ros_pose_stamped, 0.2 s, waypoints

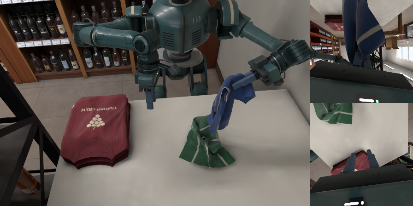R 530 -155 1111, 23 -2 -97, 95 -20 23, 34. L 512 128 1147, 16 -89 -42, 96 3 29, 3. Base. Camera 1060 -131 1678, -68 -2 -73, 4 100 -6
right_pose: {position: {x: 0.5304, y: -0.1546, z: 1.1109}, orientation: {x: 0.770, y: 0.628, z: 0.083, w: 0.078}}
right_gripper: {position: 0.0340}
left_pose: {position: {x: 0.5122, y: 0.1276, z: 1.1467}, orientation: {x: 0.639, y: 0.550, z: -0.273, w: 0.463}}
left_gripper: {position: 0.0031}
base: {forward: 0.0000, left: 0.0000, turn_left: 0.000}

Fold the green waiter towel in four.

right_pose: {position: {x: 0.5388, y: -0.1411, z: 1.0680}, orientation: {x: 0.785, y: 0.612, z: 0.067, w: 0.059}}
left_gripper: {position: 0.0004}
base: {forward: 0.0000, left: -0.0002, turn_left: 0.000}
